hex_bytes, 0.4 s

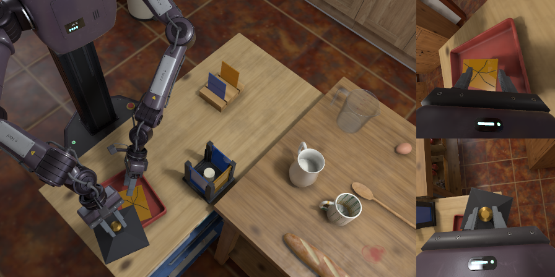R -209 1103 301, 34 87 -35, -71 0 -70, 29. L -222 1305 501, -24 74 -63, -29 56 77, 59. Base. Camera 1353, 4 88 47, 100 -5 0

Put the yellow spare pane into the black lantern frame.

800805803800800800FFB8177A75638147ED7A68C4800800800
